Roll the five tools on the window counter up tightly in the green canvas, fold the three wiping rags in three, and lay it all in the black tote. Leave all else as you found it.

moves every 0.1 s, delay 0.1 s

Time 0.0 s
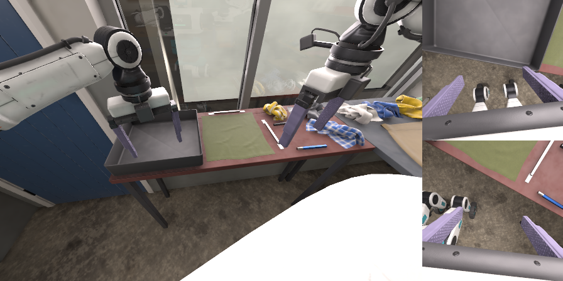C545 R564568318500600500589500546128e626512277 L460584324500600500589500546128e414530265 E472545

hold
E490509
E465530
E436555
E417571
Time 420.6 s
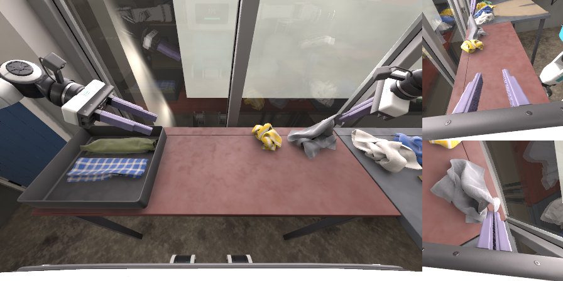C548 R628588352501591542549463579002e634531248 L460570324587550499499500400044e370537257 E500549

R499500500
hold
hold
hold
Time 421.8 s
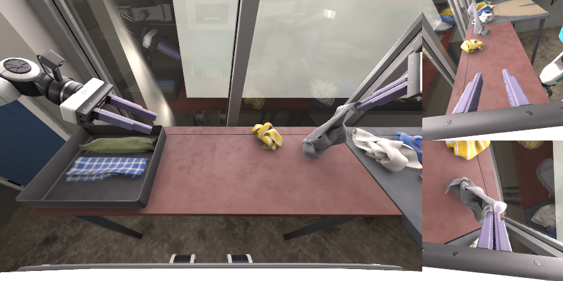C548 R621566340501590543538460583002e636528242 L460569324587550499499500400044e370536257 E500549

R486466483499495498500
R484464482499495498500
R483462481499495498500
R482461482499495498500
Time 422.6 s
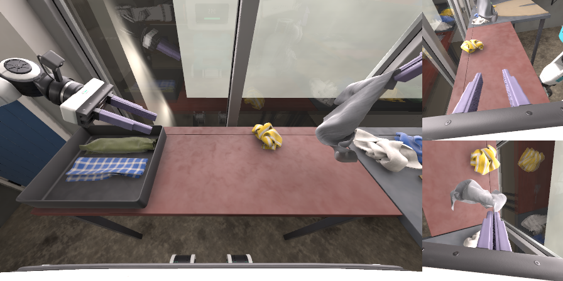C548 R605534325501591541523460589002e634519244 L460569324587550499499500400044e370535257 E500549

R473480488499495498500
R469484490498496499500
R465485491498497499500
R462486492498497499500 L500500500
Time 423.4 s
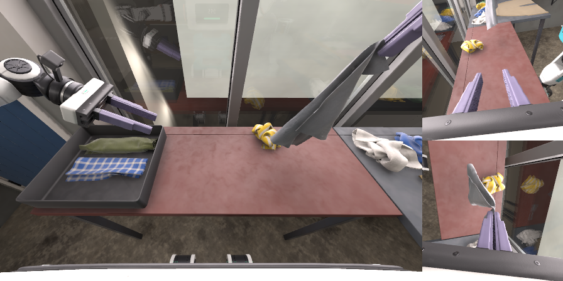C548 R574520317501593537510463592002e624502254 L460569324587550499499500400044e370535257 E500549

R461495496498496499500e479477508
R463496498498497500500e479482511
R465498500498498500500e480486512
R467500500498498500500e480487512
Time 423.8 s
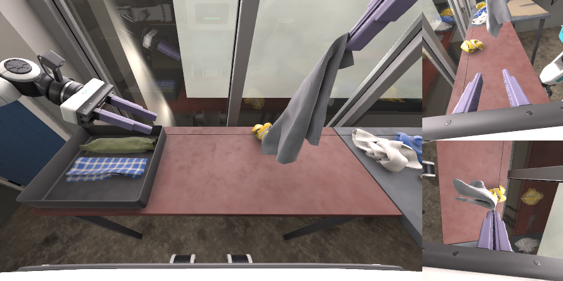C548 R557518315501594534505466594002e614491258 L460569324587550499499500400044e370535257 E500549

R469500500498499500500
R470500501498499500500
R470500501
R470501501498499500500
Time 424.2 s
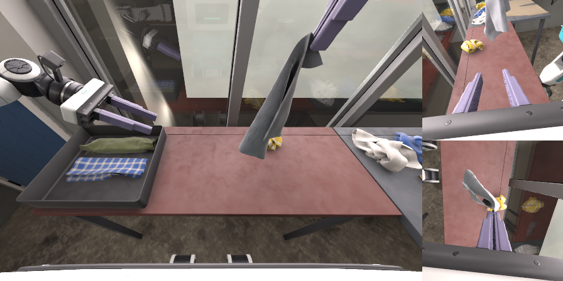C548 R543518316501595531504469595002e605486263 L460569324587550499499500400044e370535257 E500549

R471501501
R472501501498499500500e478492507
R473500501498499501500e478492506
R474500502
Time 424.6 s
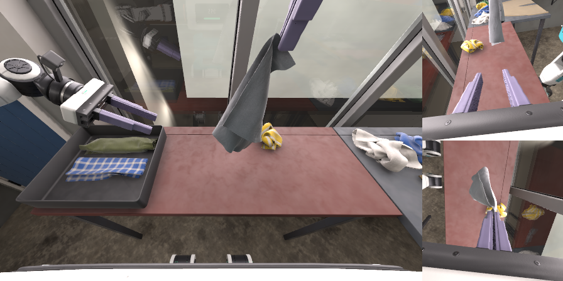C548 R531518316501596528503472596002e595482268 L460569324587550499499500400044e370535257 E500549

R475501503498499500500
R476502504
R477502504498499500500
R479502504
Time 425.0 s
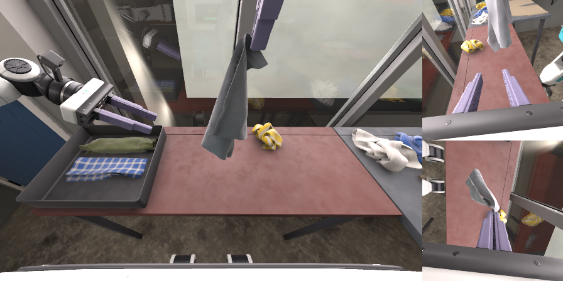C548 R520519318501597525502475597002e585481272 L460569324587550499499500400044e370535257 E500549

R487501502
hold
hold
R501500500
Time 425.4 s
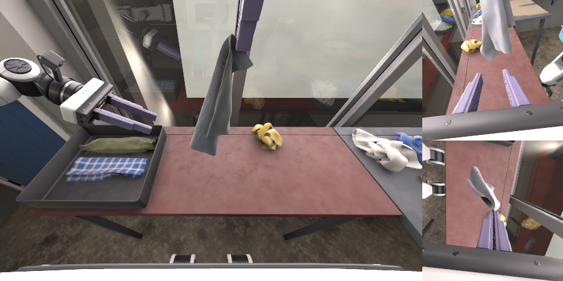C548 R515519318500597525502475597002e580480274 L460569324587550499499500400044e370535257 E500549

R500500500499500500500
hold
hold
hold
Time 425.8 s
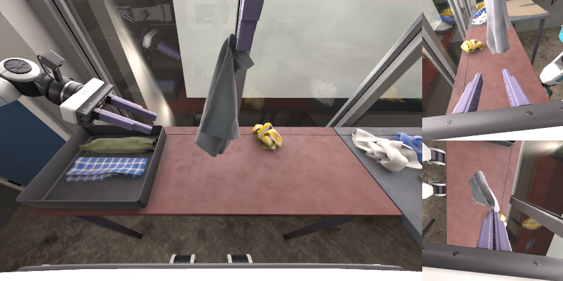C548 R515519318500597524502476597002e580480274 L460569324587550499499500400044e370535257 E500549

hold
hold
hold
hold
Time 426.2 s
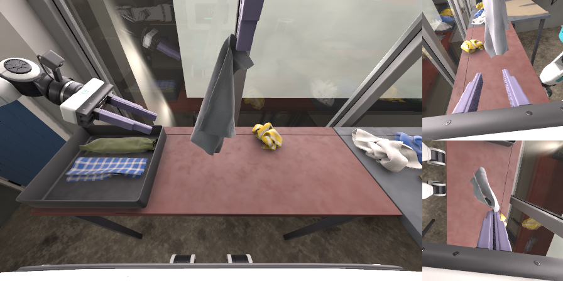C548 R515519318500597524502476597002e579480274 L460569324587550499499500400044e370535257 E500549

hold
hold
hold
hold
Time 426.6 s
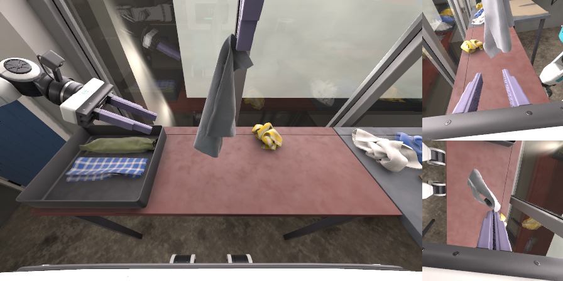C548 R515519318500597524502476597002e579480274 L460569324587550499499500400044e370535257 E500549

hold
hold
hold
hold
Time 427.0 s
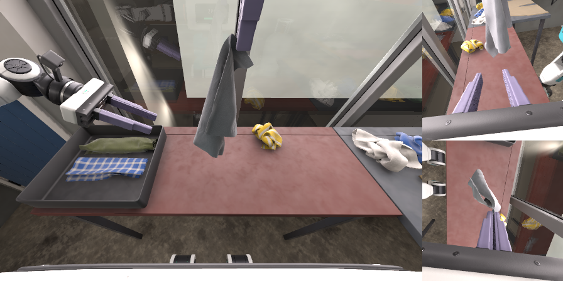C548 R515519318500597524502476597002e580480274 L460569324587550499499500400044e370535257 E500549

hold
hold
hold
hold
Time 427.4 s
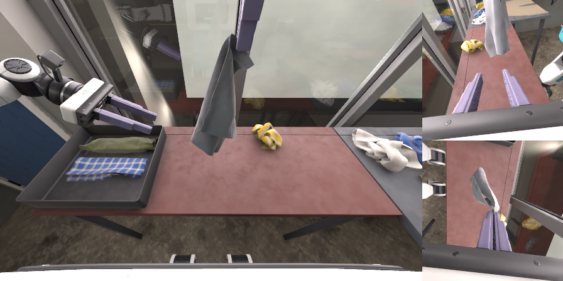C548 R515519318500597524502476597002e580480274 L460569324587550499499500400044e370535257 E500549

hold
hold
hold
hold
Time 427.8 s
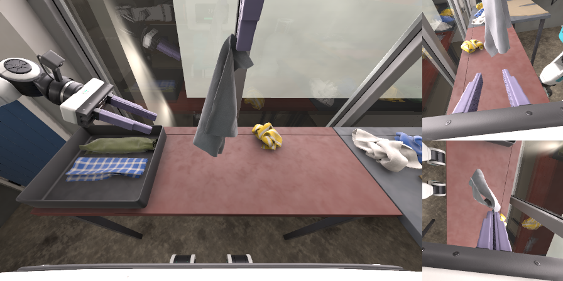C548 R515519318500597524502476597002e580480274 L460569324587550499499500400044e370535257 E500549

hold
hold
hold
hold
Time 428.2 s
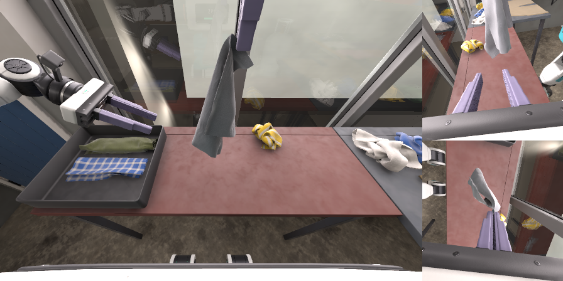C548 R515519318500597524502476597002e580480274 L460569324587550499499500400044e370535257 E500549

hold
hold
hold
hold
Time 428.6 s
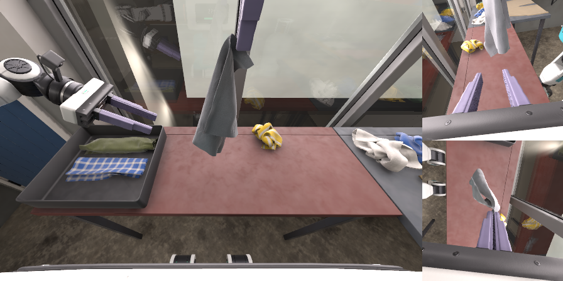C548 R515519318500597524502476597002e580480274 L460569324587550499499500400044e370535257 E500549

hold
hold
hold
hold
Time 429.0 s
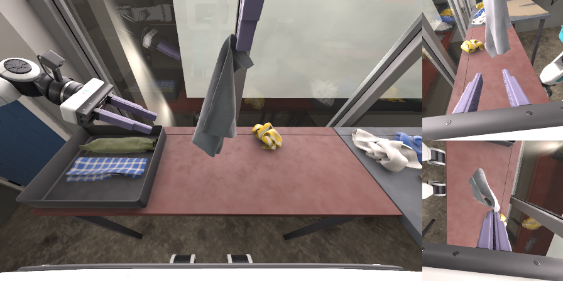C548 R515519318500597524502476597002e580480274 L460569324587550499499500400044e370535257 E500549

hold
hold
hold
hold
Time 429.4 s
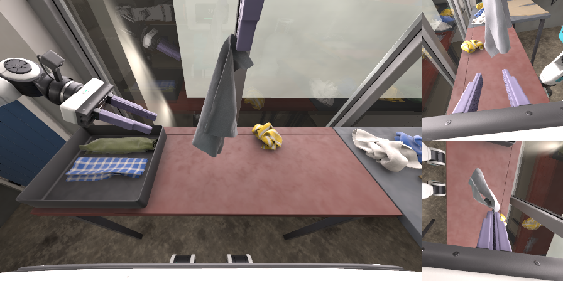C548 R515519318500597524502476597002e580480274 L460569324587550499499500400044e370535257 E500549

hold
hold
hold
hold
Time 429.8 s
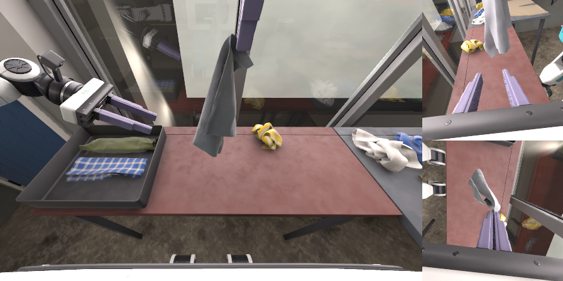C548 R515519318500597524502476597002e580480274 L460569324587550499499500400044e370535257 E500549

hold
hold
hold
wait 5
L509495494500501499500
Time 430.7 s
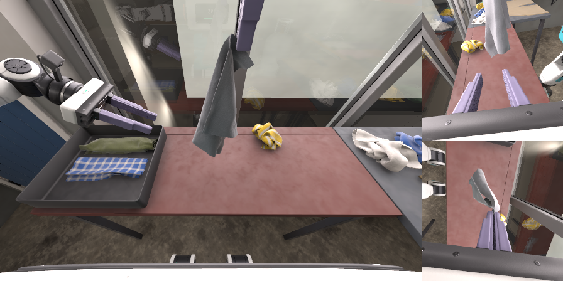C548 R515519318500597524502476597002e580480274 L460569324587550499499500400044e370535257 E500549

L518490489500502499495
L521488487
L521488487500501499500
L521488487500502498500
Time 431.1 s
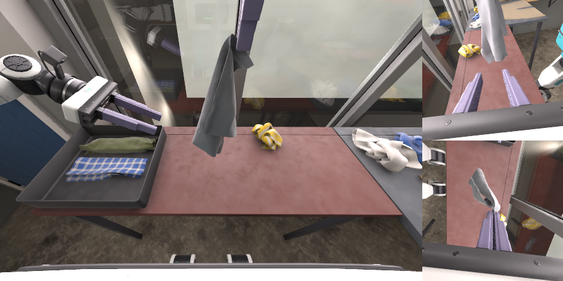C548 R515519318500597524502476597002e579480274 L466566321587549497497500400044e370535257 E500549

L521488487
L521488487500502499495e503494505
L521488487500502499500e502493504
L521488488500501498500
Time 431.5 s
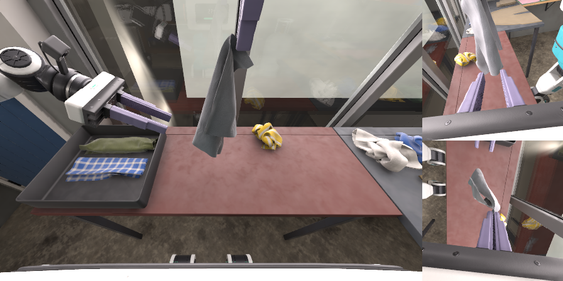C548 R515519318500597524502476597002e580480274 L476561315588548495495500400034e371533258 E500549

L521489488500501498496
L521489487500502499500
L519489488500502499500
L511493493
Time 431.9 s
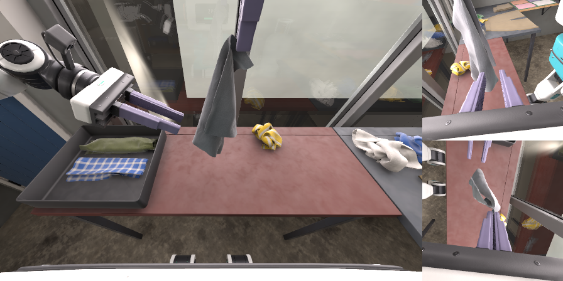C548 R515520318500597524502476597002e580481274 L485556309588546493492500400030e372532261 E500549

L504497498
hold
hold
hold
hold
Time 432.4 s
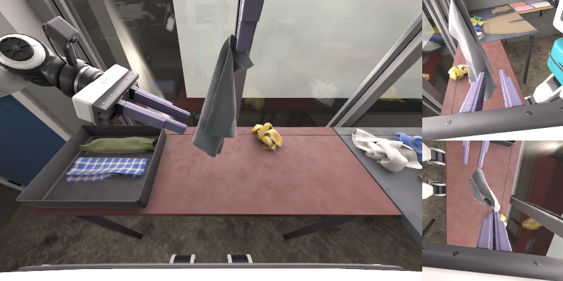C548 R515520318500597524502476597002e580481274 L488554307589545493492500400030e373531262 E500549

hold
hold
L506504497500498500500
L513507494500496500500
L514508494500496500500
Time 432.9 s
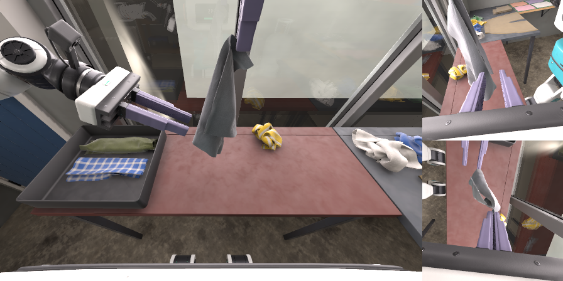C548 R515520318500597524502476597002e580480274 L490555306589545494494500400030e373531262 E500549

L513506495500496500500
L512506497
L510505499500499500500e503496505
L509505501
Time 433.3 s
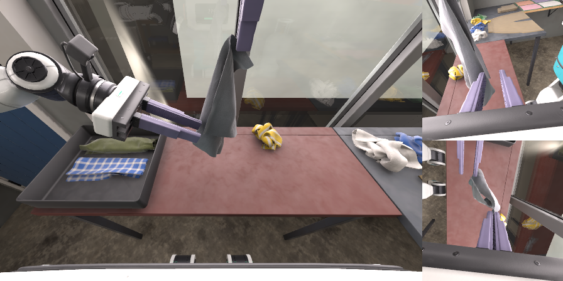C548 R515519318500597524502476597002e580480274 L495558305589545498498500400030e373531263 E500549

R500500500 L509504500
L508504500
L507504499
L508504498
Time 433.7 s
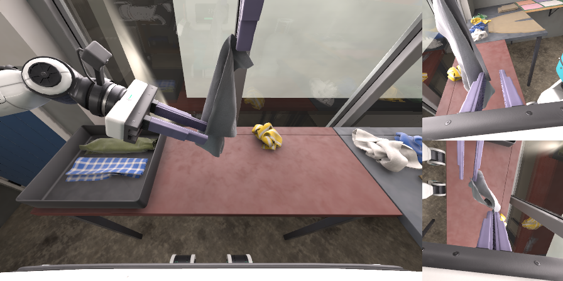C548 R515519318500597524502476597002e580480274 L499560305589545499498500400030e375530266 E500549

L508504496
L506503496
L504502497500500500491
hold
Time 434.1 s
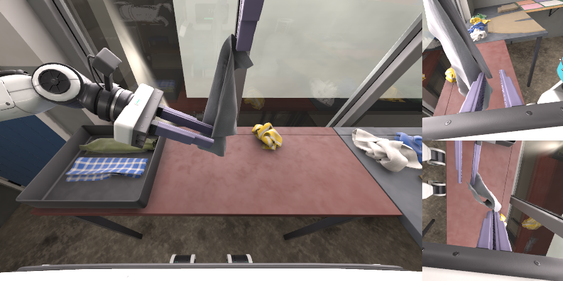C548 R515519318500597524502476597002e579480274 L502561303589545498498500400030e376530267 E500549

L501501501500500500482
L501500502
L500500503500500500484
L500500503
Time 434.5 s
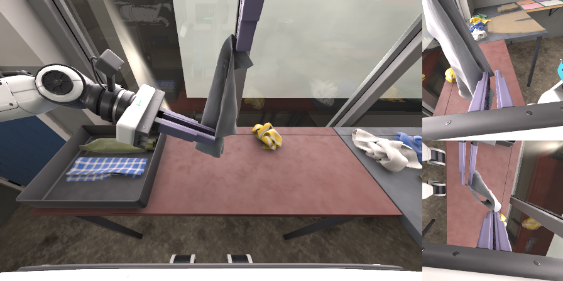C548 R515519318500597524502476597002e580480274 L503561303589545498498500400002e377530268 E500549

L500500502
hold
hold
hold
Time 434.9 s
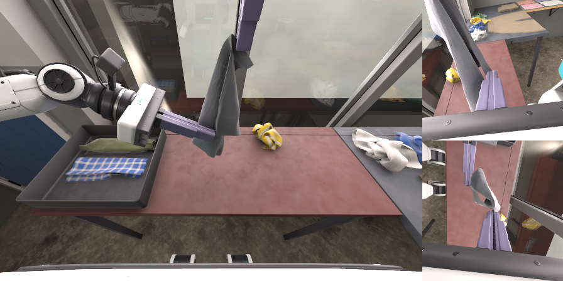C548 R515519318500597524502476597002e580480274 L503561304589545498498500400000e377530268 E500549

hold
hold
hold
hold
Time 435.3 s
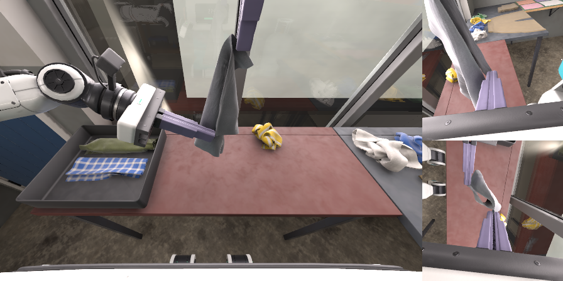C548 R515519318500597524502476597002e580480274 L503561304589545498498500400000e377530268 E500549

hold
hold
hold
hold
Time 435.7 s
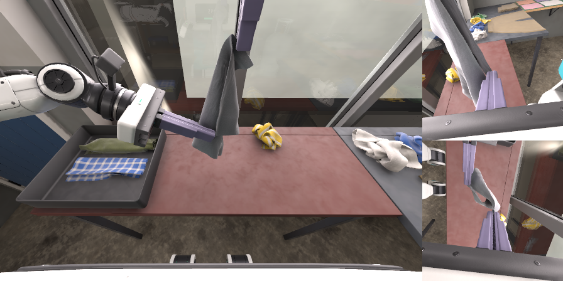C548 R515519318500597524502476597002e580480274 L503561304589546498498500400000e377530268 E500549

hold
hold
hold
hold
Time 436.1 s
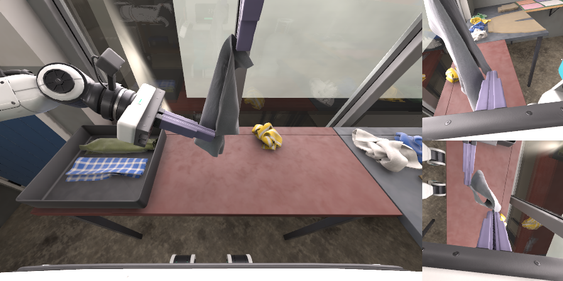C548 R515519318500597524502476597002e580480274 L503561304589545498498500400000e377530268 E500549

hold
hold
hold
hold
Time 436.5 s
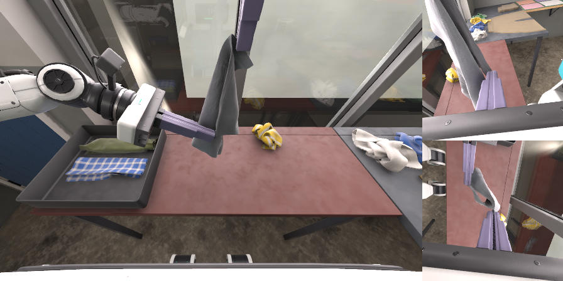C548 R515519318500597524502476597002e580480274 L503561304589545498498500400000e377530268 E500549

hold
hold
hold
hold
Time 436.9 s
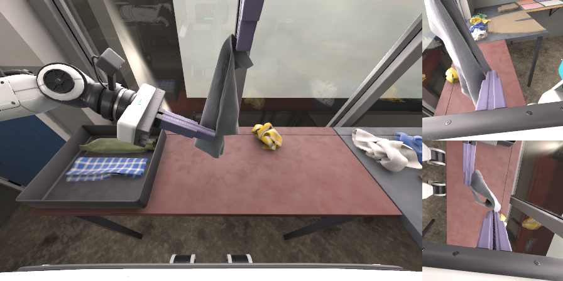C548 R515519318500597524502476597002e580480274 L503561304589546498498500400000e377530268 E500549

hold
hold
hold
hold
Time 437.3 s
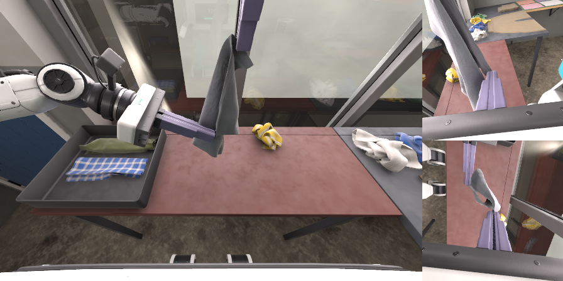C548 R515519318500597524502476597002e580480274 L503561304589545498498500400000e377530268 E500549

hold
L494497499500498500510
L488494498500497500512
R500500500500503501500 L486493498500497500500
R500500500500506501500e500496496 L486493498500497500516
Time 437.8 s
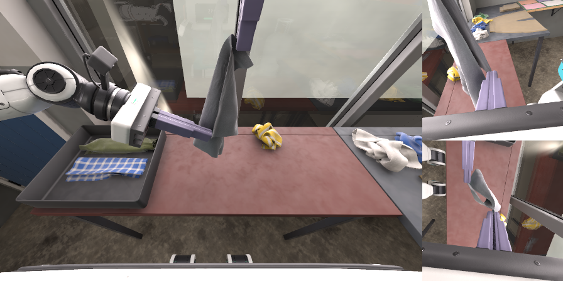C548 R515519318500597524502476597002e580480274 L500560304589546501501500400000e375530265 E500549

R500500500500508502500 L486494500500496499500
R500499500500508502500 L486495502500495499503
R501500501500508502500 L485496504500495499500
R501500501500508502500 L484496506500495499504
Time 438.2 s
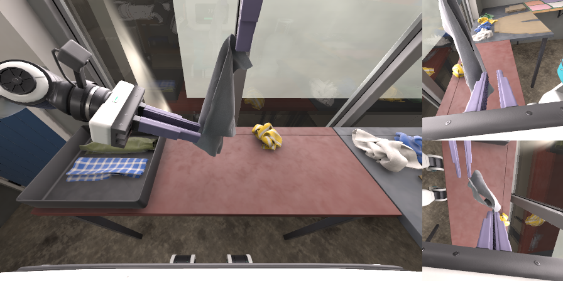C548 R515519319500597524513476596002e580479273 L494558304589545506507500400019e371531258 E500549

R501500500500507502500 L485496506500495499500
R500500500500507502500 L486496506500495499503
R501500501500508502500 L487497506500495499500
R501500501500508502500 L488498505500495499504
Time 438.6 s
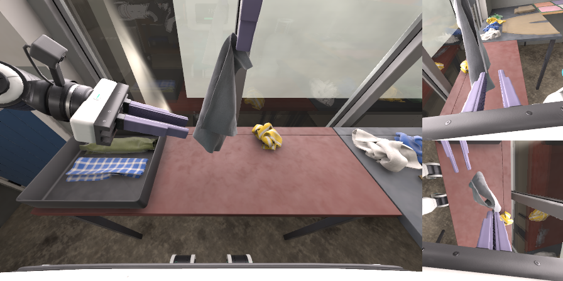C548 R516520319500597524524476594002e580479273 L487556306589543513515500401026e368532251 E500549

R501500501500508502500 L492498504500495500500
R501500501500508502500 L495499503500496500500
R501500501500508502500 L498500502500498499500
R500500501500508502500 L499500501500499499500
